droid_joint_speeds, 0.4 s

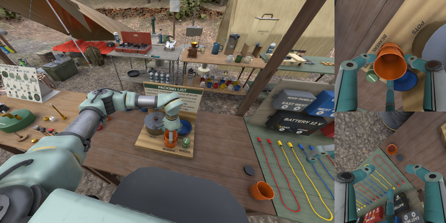R joints 144 -9 121 127 33 59 57, 312 -411 347, 0 0 -100, 94 34 0, 77, tips 0 -47 147, 41 24 146, -40 23 146. L joints 77 25 -90 104 -136 106 116, 460 76 126, -1 0 -100, 34 94 0, 69, tips 0 43 146, 37 -21 146, -37 -21 146. Torso joints 416. Base. Head 13 45. Camera 106 17 673, 69 15 -71, 22 -98 0

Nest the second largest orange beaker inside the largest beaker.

[0.00, 0.00, 0.00, 0.00, -0.01, 0.01, 0.00, 0.45, 0.000, 0.000, 0.000, 0.000, 0.000, 0.000, 0.000, 0.000, 0.000, -0.03, -0.01, -0.07, -0.04, 0.00, -0.11, 0.05, 0.62, 0.000, 0.000, 0.000, 0.001, 0.003, -0.001, 0.002, -0.002, 0.001, -0.002, 0.000, 0.000, 0.000, 0.00, 0.00]
